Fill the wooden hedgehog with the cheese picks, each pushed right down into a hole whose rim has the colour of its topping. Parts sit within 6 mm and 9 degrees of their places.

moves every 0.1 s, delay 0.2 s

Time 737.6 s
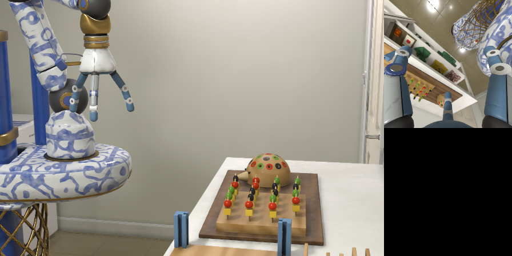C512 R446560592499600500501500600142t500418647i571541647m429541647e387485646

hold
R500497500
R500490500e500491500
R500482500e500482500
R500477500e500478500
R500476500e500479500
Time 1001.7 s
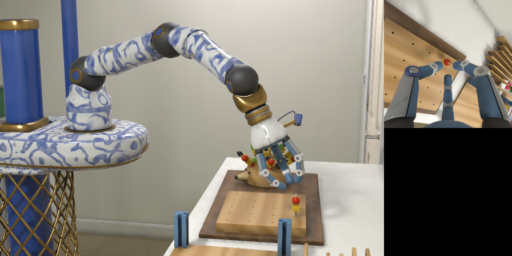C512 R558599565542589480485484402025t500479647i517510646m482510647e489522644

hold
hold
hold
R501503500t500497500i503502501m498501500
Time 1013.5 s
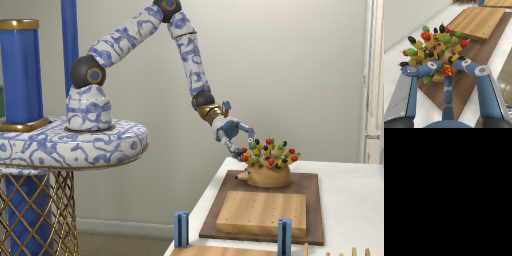C512 R542604659546547425421559488031t500476647i520511647m480512647e483500724

R489488509
R489483510
R489476509499500501500
R489468508
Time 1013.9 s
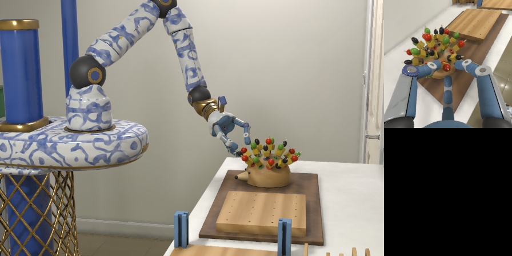C512 R538599662546547425421560488032t500476647i521512647m479512647e478495724

R489460505499500501500
R490457503
R491458501500500501500
R492460500
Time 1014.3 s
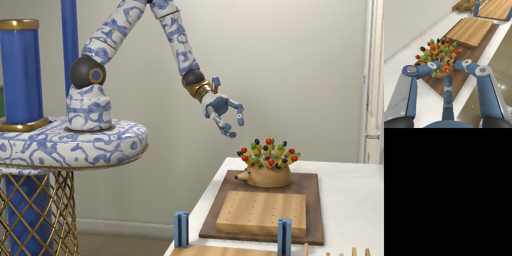C512 R533583665546547425420558487032t500476647i521512647m479512647e464482718

R493466499
R495473499500501499500
R496480499500501498500
R497487499
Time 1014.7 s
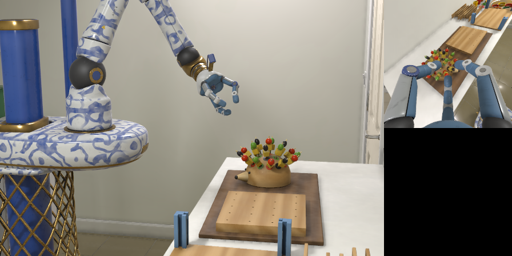C512 R530568665546547425420558488032t500476647i521512647m479512647e452472709

R498493500
R500497500
R500499500
hold
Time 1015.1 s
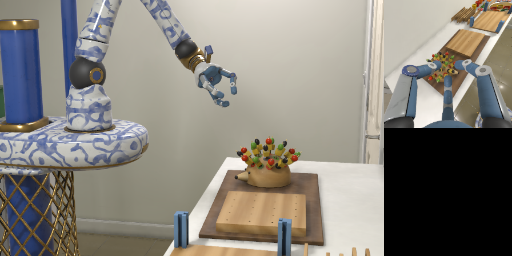C512 R529564665546547425420559488032t500476647i521512647m479512647e448471706

hold
hold
hold
hold
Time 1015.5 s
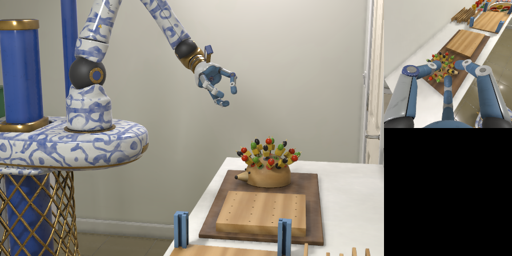C512 R529564665546547425420559488032t500476647i521512647m479512647e448471706

hold
hold
hold
hold
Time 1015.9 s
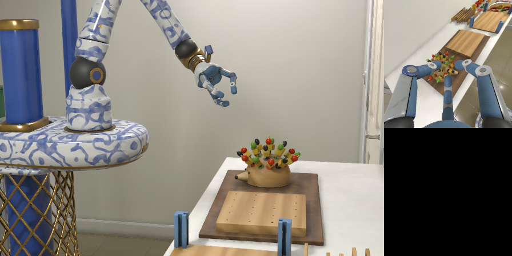C512 R529564665546547425420559488032t500476647i521512647m479512647e448471706

done
